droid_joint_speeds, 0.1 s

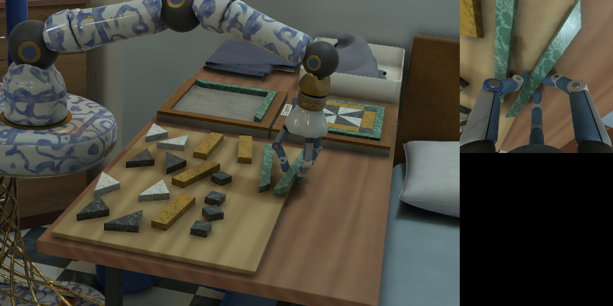R joints -16 67 -45 48 42 82 -10, 668 -1 34, -9 1 -100, 99 -11 -9, 24, tips 0 -22 146, 16 11 145, -16 11 145. Torso joints 465. Base. Camera 831 -1498 723, -19 90 -40, 97 24 7

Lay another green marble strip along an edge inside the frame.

[-0.25, -0.36, -0.05, 0.38, -0.11, 0.04, 0.01, 0.94, 0.000, 0.000, 0.000, 0.000, 0.000, 0.000, 0.000, 0.000, 0.000, 0.000, 0.000, 0.000, 0.00]
